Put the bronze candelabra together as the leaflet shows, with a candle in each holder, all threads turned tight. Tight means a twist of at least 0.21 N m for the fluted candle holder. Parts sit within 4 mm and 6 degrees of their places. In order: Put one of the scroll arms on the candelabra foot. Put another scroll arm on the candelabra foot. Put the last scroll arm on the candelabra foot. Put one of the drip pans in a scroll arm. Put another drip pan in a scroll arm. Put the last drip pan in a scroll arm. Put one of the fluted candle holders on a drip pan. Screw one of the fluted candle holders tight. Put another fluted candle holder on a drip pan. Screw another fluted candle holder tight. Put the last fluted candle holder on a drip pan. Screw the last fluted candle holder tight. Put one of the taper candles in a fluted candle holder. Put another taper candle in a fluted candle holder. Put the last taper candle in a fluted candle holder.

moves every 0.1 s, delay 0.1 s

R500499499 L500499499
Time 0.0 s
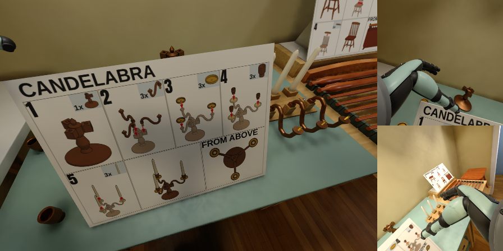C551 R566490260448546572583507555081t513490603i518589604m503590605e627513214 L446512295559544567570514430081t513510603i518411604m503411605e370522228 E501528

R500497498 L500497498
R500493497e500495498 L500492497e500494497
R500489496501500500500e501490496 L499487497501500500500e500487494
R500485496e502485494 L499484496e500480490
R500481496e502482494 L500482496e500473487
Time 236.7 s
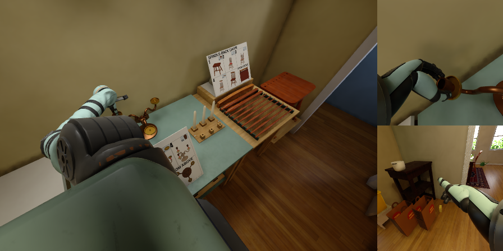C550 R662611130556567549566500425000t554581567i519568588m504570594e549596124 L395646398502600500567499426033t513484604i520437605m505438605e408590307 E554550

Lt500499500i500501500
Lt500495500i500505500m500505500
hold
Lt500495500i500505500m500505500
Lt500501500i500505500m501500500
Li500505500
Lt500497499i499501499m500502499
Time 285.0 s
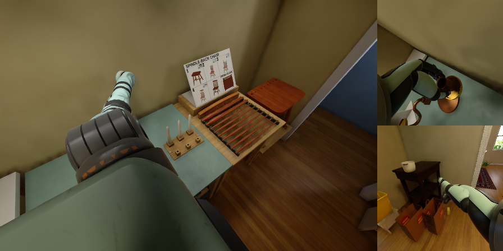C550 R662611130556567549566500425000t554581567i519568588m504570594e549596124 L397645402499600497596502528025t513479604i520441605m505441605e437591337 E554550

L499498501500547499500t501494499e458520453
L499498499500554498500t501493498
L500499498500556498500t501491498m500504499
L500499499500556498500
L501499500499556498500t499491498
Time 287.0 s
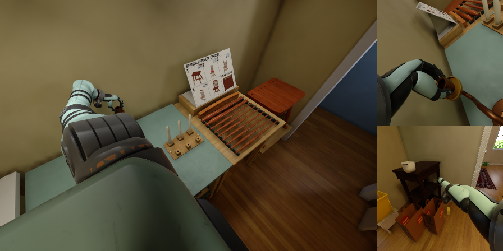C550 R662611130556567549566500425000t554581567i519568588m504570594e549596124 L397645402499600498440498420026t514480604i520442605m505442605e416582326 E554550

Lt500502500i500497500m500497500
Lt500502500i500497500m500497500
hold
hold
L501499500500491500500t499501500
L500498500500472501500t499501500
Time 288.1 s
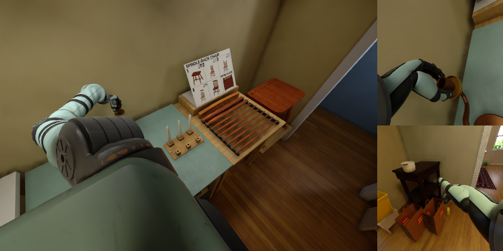C550 R662611130556567549566500425000t554581567i519568588m504570594e550596125 L398645402499600496517496402033t513483604i520438605m505438605e407586310 E554550

L500498502501445502500m500499500
L500498502500444502500
L500499501500444502500
L501499501500444503500
L501499500499445503500
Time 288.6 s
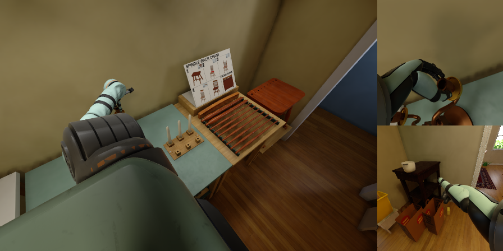C550 R662612130556567549566500425000t554581567i519568588m504570594e549596124 L397645402500600499594499466034t513484604i520437605m505437605e424596323 E554550

L502499500499447502500
L503499500499461501500
L503499499498483501500
hold
L500498498
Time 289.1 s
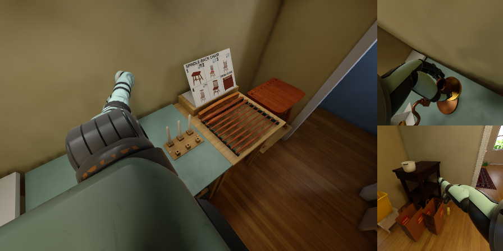C550 R662612129556567549566500425000t554581567i519568588m504570594e549596124 L397645402499600498595501531034t513484604i520437605m505437605e438590338 E554550

Lt500499500
Lt500495500i500504500m500504500
hold
Lt500495500i500504500m500504500
Lt500496500i500504500m500504500
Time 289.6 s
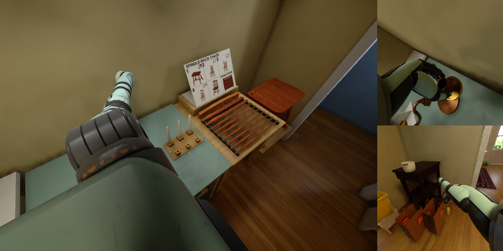C550 R662612130556567549566500425000t554581567i519568588m504570594e549596124 L397645402499600497595502531027t513480605i520441605m505440605e438590339 E554550

Lt500501500i500504500m501500500
Lt500499500i499500500
Lt500494498i499501499m500502499
Lt501490498i499502499m500504499
L500499500500514500500t500494499i500501500m500502500
L500498499500537499500i500502500m500503499
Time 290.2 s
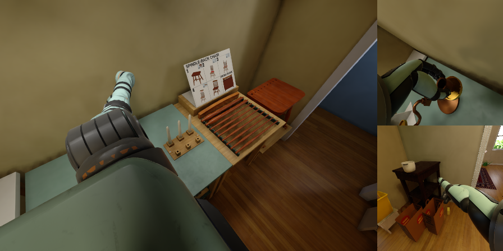C550 R662612130556567549566500425000t554581567i519568588m504570594e549596124 L397645402499600497596502528024t513478604i520442605m506441605e436592336 E554550

L500498498500551498500t500495499e454518448
L499499497500555498500t500493499i500503500
L500500498499556498500t499492498i500503499m500503499
L500499499499556498500m500503499
L501499499500556498500t497492498i499504499
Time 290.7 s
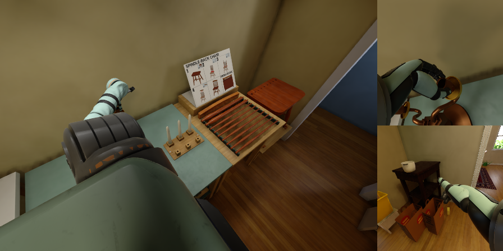C550 R662611130556567549566500425000t554581567i519568588m504570594e549596124 L397645402499600497578499437024t515478604i520442605m506441605e413592313 E554550

L501500500500556497500t497493498m500504499
L500499500500554497500
L498498500500551498500
L498499501500549499500
L499499502500547498500
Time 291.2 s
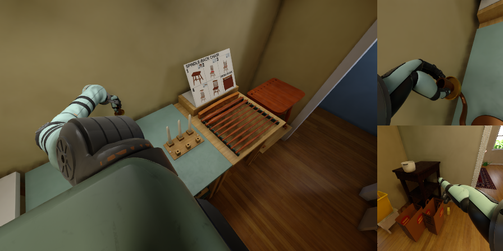C550 R662611130556567549566500425000t554581567i519568588m504570594e549596124 L397645402498600496487496401024t513478604i520442605m506441605e408585313 E554550

L500499502500543498500
L502499502501528499500
hold
L501498501500502500500
hold
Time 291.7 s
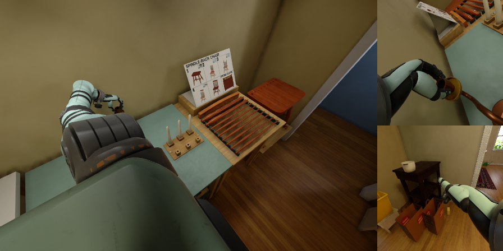C550 R662611130556567549566500425000t554581567i519568588m504570594e549596124 L397645402499600498440498420024t513479604i520443605m506442605e415583325 E554550

hold
Lt499495499i500501500m500501500
Lt500499500i500501500m500501500
Lt500501500i500499500m500499500
Lt500502500i500498500m500498500
Lt499502500i500497500m500497500
Lt499502500i500497500m500497500
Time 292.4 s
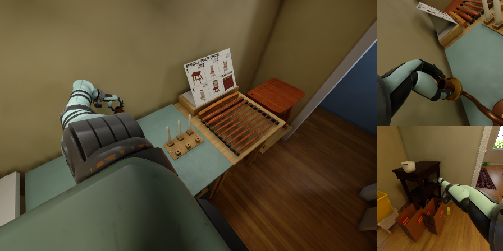C550 R662611130556567549566500425000t554581567i519568588m504570594e549596124 L397645402499600498440498420029t514482605i520441605m506440605e416582325 E554550

Lm500499500
hold
L500499501499491500500
L500499501499473501500t500501500
L500498499500459502500
L501498498501453501500e477497465
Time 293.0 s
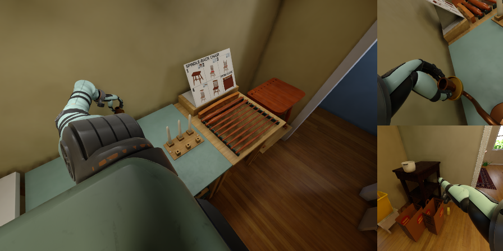C550 R662611129556567549566500425000t554581567i519568588m504570594e549596124 L397645402498600496464496407032t513483605i520439605m506439605e409584314 E554550

L503499498502452501500i500499500m500499500e490503478
L504499499502450501500e502514489
L503498502501447501500t499500500
L501499502501446502500
L500498501501445503500
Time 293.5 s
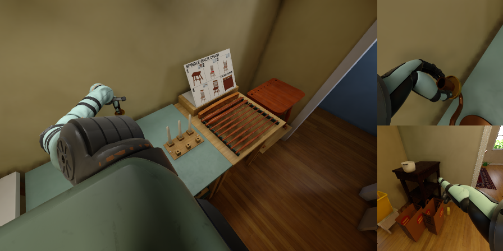C550 R662612130556567549566500425000t554581567i519568588m504570594e550596125 L397645402500600497556497417033t513484605i520438605m506438605e411590312 E554550

L500498500500445503500
L500499500500445502500
L501499500499445502500
L502499500499447502500
L503499500499464502500
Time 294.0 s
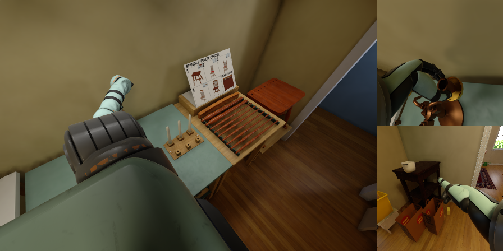C550 R662611130556567549566500425000t554581567i519568588m504570594e549596124 L397645402500600499600500507033t512484605i520438605m506438605e433594333 E554550

L503499499498486501500
hold
hold
hold
hold
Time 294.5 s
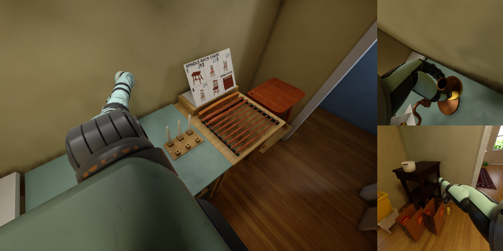C550 R662611130556567549566500425000t554581567i519568588m504570594e549596124 L397645402499600498596501528033t512484605i520438605m506438605e437591337 E554550

Lt500495500i500504500m500504500
Li500505500
Lt500495500m500504500
Lt500495500m500505500
Lt500501500i500499500
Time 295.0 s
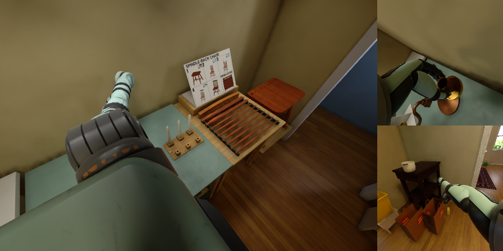C550 R662611130556567549566500425000t554581567i519568588m504570594e549596124 L397645402499600497596501528026t512480605i520441605m506443605e437591337 E554550

Lt500498500i500501500m499500500
Lt501493498i500504499m500501499
Lt501491498
L500499500500508500500t501493498m500502499
L500499501500530500500t500493498i499504499m500503499
L500499501500547499500e459515455
L500499500500553498500t500492498i499504499m500504499
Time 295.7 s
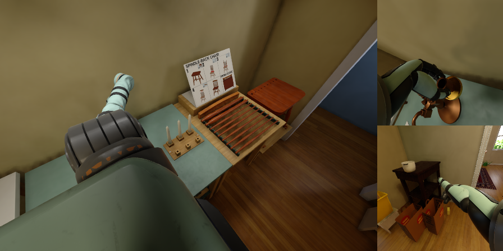C550 R662611130556567549566500425000t554581567i519568588m504570594e549596124 L397645402498600497599501489024t512479604i520442605m505442605e427596326 E554550

L501499500500555498500t501491498m500505499
L501499500499555498500i500504499
L501499500499555498500
L501499501500554497500
L501499501500554497500
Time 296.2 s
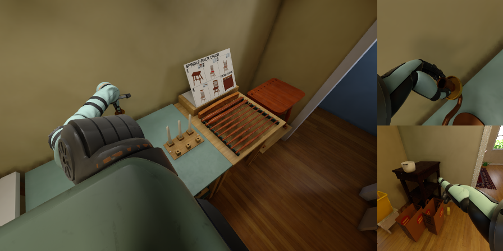C550 R662611130556567549566500425000t554581567i519568588m504570594e549596124 L398645402499600497540497409023t513479604i520442605m505443605e408587310 E554550

L500499501500553498500
L498498501500551498500
L499498502500549498500
L501499502500546498500t498491498
L502499501501529498500
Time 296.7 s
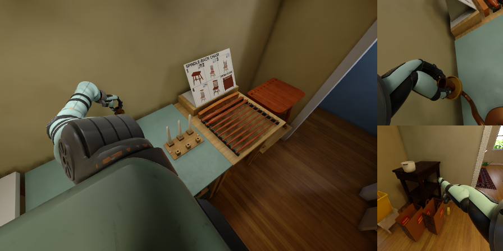C550 R662611130556567549566500425000t554581567i519568588m504570594e550596124 L397645402499600497449497414023t514479604i521442605m505443605e413584322 E554550

L503498501501511499500
hold
hold
Lt499493499i499503500m500503499
Lt500497500i500501500m500501500
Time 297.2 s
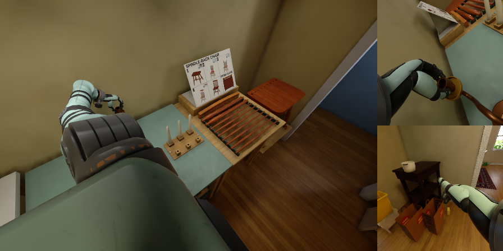C550 R662611130556567549566500425000t554581567i519568588m504570594e549596124 L397645402500600498441498419024t513479604i520443605m505443605e416583325 E554550

Lt500501500i500499500m500499500
hold
Lt500501500i500498500m500498500
Lt500502500i500497500m500497500
Lt500502500m500497500
Lt500502500
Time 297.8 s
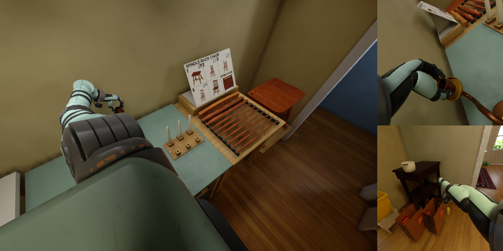C550 R662611130556567549566500425000t554581567i519568588m504570594e549596124 L397645402499600498441498419030t513483605i521440605m505440605e416583325 E554550

hold
Li500499500m500498500
L500499500500498500500
L499499500499482501500
L500498500499463502500
L501498498501453502500i499499500
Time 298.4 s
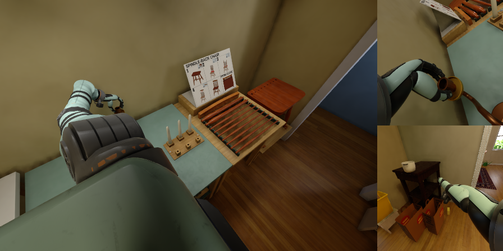C550 R662611129556567549566500425000t554581567i519568588m504570594e549596124 L397645402499600496458496409033t513484605i521438605m505437605e410584316 E554550

L503499498502451501500e485500473
L504499499502451500500e499511486
L502499501501448501500t499500500
L501499502501446502500
L500499502501445503500
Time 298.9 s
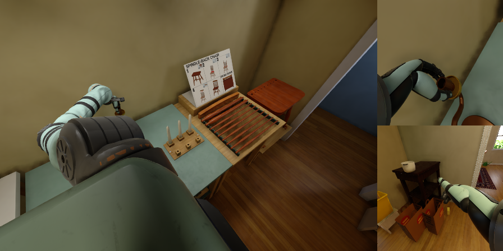C550 R662612130556567549566500425000t554581567i519568588m504570594e550596125 L398645402500600497550497414034t513484605i520437605m505437605e410589311 E554550

L500498501500444503500
L500498500500445503500
L501499500500445503500
L501499501499445502500
L502499500498456502500
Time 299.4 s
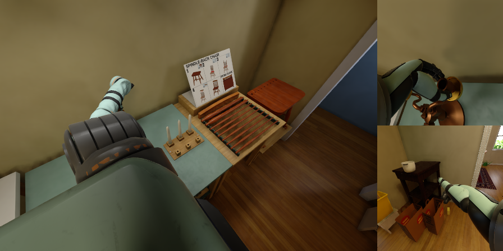C550 R662611130556567549566500425000t554581567i519568588m504570594e549596124 L397645402500600499600500501034t512484605i520437605m505437605e432593332 E554550

L503498499498478502500
L502498498499494501500
L500498498
hold
hold
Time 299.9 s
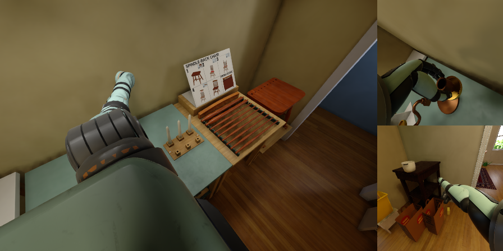C550 R662611130556567549566500425000t554581567i519568588m504570594e549596124 L397645402499600498595502531034t512484605i520437605m505437605e437590338 E554550

Lt500494500i500504500m500505500
hold
Lt500494500i500504500m500505500
Lt500499500i500504500m500505500
Li500504501m500500499
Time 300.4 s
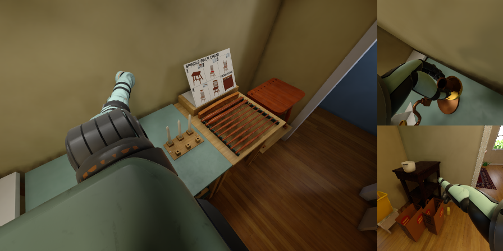C550 R662611130556567549566500425000t554581567i519568588m504570594e549596124 L397645402499600497595502531026t512480605i520441605m505441606e437590338 E554550

Lt500497499i501500500m500501499
Lt501491498i500500499m500502499
Lt501488497i500502499m500504499
L500499500500510500500m500505499
L500499500500532499500i499504499
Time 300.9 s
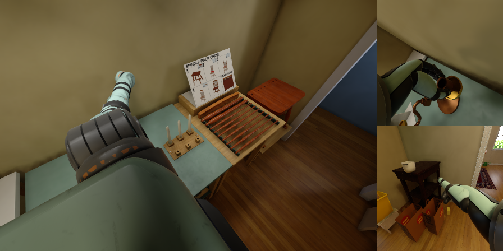C550 R662611129556567549566500425000t554581567i519568588m504570594e549596124 L397645402499600497597502525024t513478604i520442605m505441605e435591336 E554550

L499498500500549498500e456515452
L499498499500554498500t500491498
L500499499500555498500
L500499500500555498500
L501499500499555498500
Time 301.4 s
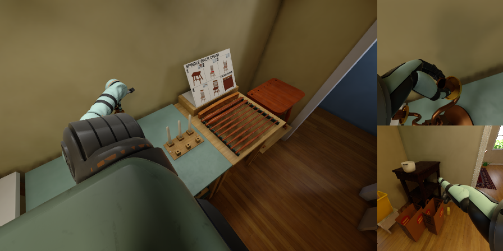C550 R662612130556567549566500425000t554581567i519568588m504570594e549596125 L397645403499600497574499433024t513479604i519442605m505442605e414592314 E554550

L501499500499555498500
L500499500500554498500
L499499500500552498500
L498498501500550498500
L499498502500548498500
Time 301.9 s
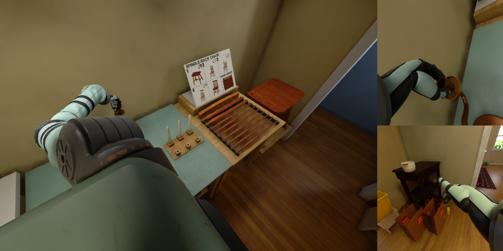C550 R662612130556567549566500425000t554581567i519568588m504570594e549596124 L397645402498600496482496402024t514478604i520442605m505442605e408584313 E554550

L501499502500546498500
L502498502501530498500
Lt497491498
L502498501500502500500
hold
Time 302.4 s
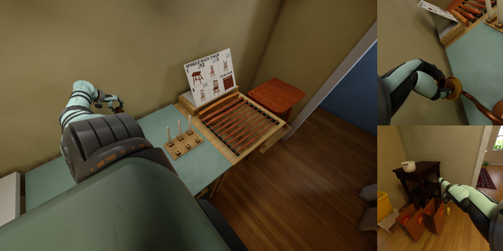C550 R662612130556567549566500425000t554581567i519568588m504570594e549596124 L397645402499600498441498419024t513479605i520442605m505442605e415583325 E554550

Lt498492498i500502500m500503499
Lt500497500i500501500m500501500
Lt501500500i500499500m500499500
Lt501501500m500499500
Lt500501500i500498500m500498500
Lt500502500i500497500m500497500
Lt500503500i500497500m500497500
Li500499500
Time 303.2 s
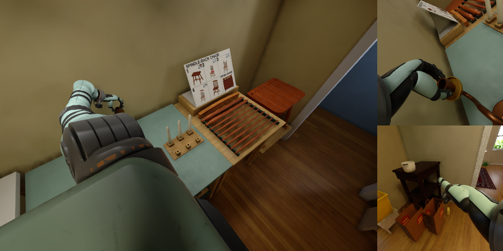C550 R662612130556567549566500425000t554581567i519568588m504570594e549596124 L397645402499600498441498419030t514482605i520440605m505440605e415583325 E554550

hold
Lt499501500i500499500m500499500
L500499500500498500500
L500499500499481501500
L500498500499463502500
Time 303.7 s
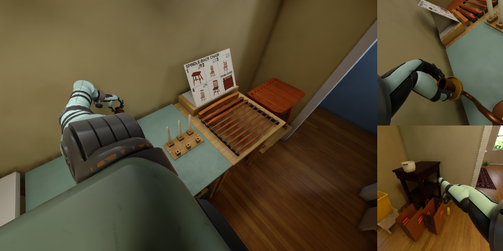C550 R662611129556567549566500425000t554581567i519568588m504570594e549596124 L397645402499600497452497412034t513484605i520438605m505438605e413584321 E554550

L501498498501454501500
L503499498502452500500e485499474
L504500499501450500500e502518485
L502499501501447502500e514527496
L501498502501446503500
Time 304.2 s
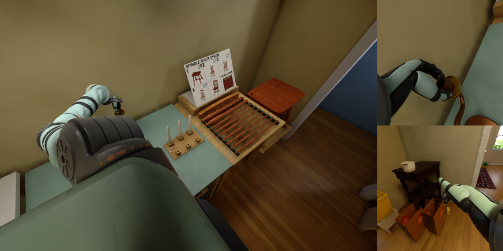C550 R662611130556567549566500425000t554581567i519568588m504570594e550596125 L398645402500600497542497409034t513484605i520438605m505437605e409588310 E554550

L500498502501445503500
L500500501500444503500
L500499500500445502500
L501499500500445502500
L501499500499445503500
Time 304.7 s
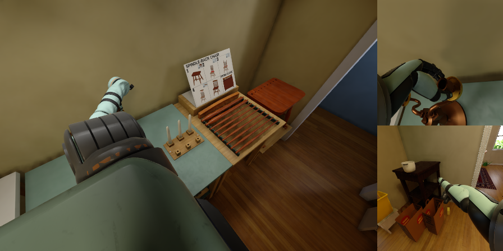C550 R662611130556567549566500425000t554581567i519568588m504570594e549596124 L397645402501600499600499492034t513484605i520438605m505437605e428597326 E554550

L503499500498456502500
L503498499498478501500
L502498498
hold
hold
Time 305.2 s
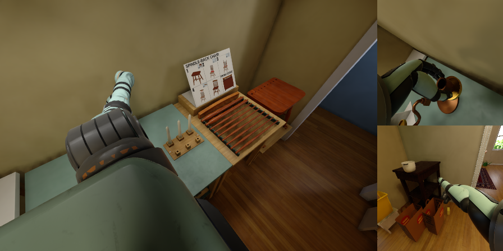C550 R662611129556567549566500425000t554581567i519568588m504570594e549596124 L397645402499600498595501531034t513484605i520438605m505437605e438590338 E554550

hold
Lt500496500i500501501m500503500
Lt500493500i500504501m500505500
Li500504500m500505500
Lt500494500i500506500m500505500
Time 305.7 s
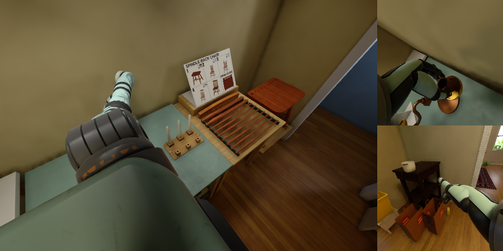C550 R662611130556567549566500425000t554581567i519568588m504570594e549596124 L397645402499600497595501531027t513480605i520440606m505441606e438590338 E554550

Lt500499500m500501500
Lt500494498i500503499m500502499
Lt500490497i500504498m500504498
Lt501488497
L500499500500502501500i499505499m500504499
L500499501500521500500
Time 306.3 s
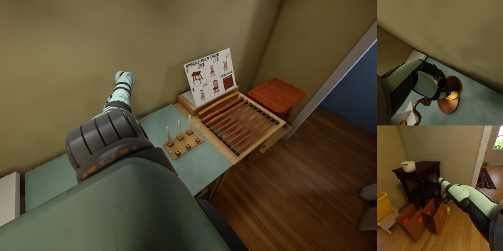C550 R662611130556567549566500425000t554581567i519568588m504570594e549596124 L397645402499600497595502530024t513479605i520442605m506442605e438590338 E554550

L500499501500543499500t501490498e464523456
L500499500500553498500
L500499499500556498500
L500499500500556498500
L501499501499556498500
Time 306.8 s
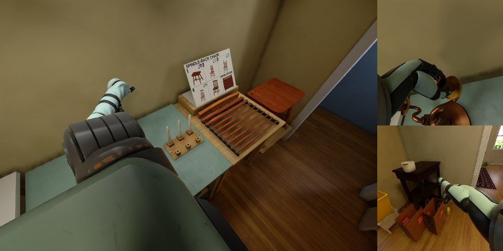C550 R662611130556567549566500425000t554581567i519568588m504570594e549596125 L397645402499600498580500440024t514479605i520442605m505443605e417595315 E554550

L502499501499556498500
L501499501500555497500
L500498501500553497500
L499498501500551498500
L499498502501548498500
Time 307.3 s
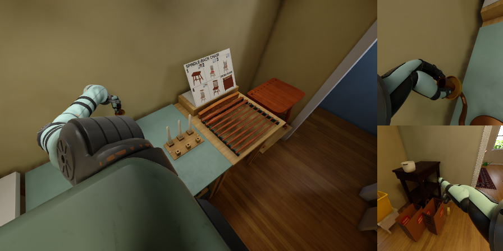C550 R662611130556567549566500425000t554581567i519568588m504570594e550596124 L397645402499600496491496401024t514478605i520441605m505442605e408585312 E554550

L500498502501545498500
L502498502500540499500t498490498
L503498501500523499500
hold
L501498501500501500500
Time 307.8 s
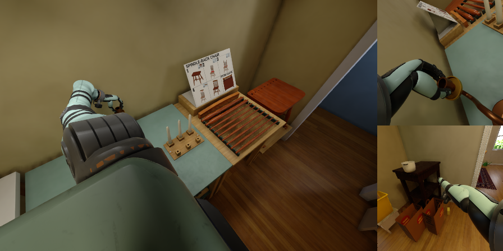C550 R662611130556567549566500425000t554581567i519568588m504570594e549596124 L397645402499600498440498420024t513479605i520442605m505443605e416583326 E554550

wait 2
Lt499493498i500503499m500502499
Lt500498500i500501500m500501500
Lt500501500i500499500m500499500
Lt500501500i500498500m500498500
Lt500501500i500497500m500497500
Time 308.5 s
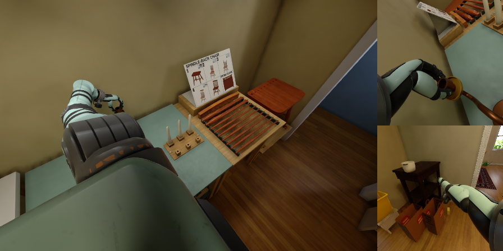C550 R662611130556567549566500425000t554581567i519568588m504570594e549596124 L397645402499600498440498420027t514481605i520441605m505442605e416582326 E554550

Lt500502500i500497500m500497500
Lt500504499i500496500m500496500
Lt499503499i500498500
Lt499501499
Lt499500500
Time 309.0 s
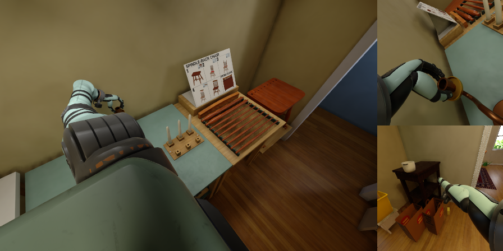C550 R662611130556567549566500425000t554581567i519568588m504570594e549596124 L397645402499600498440498420035t513485604i520437605m505438605e417582326 E554550

L501498500500496500500
L500499500499480501500
L500499499500464502500
L501498498501456501500
L502499498501453500500e484498474
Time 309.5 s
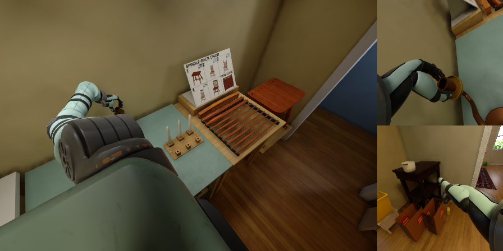C550 R662611130556567549566500425000t554581567i519568588m504570594e549596124 L397645402498600496483496402035t513485605i520437605m505437605e408584313 E554550

L503500499501451501500e498510485
L503499502501448502500
L502498503502445502500
L501499502501444502500
L500499501500445502500
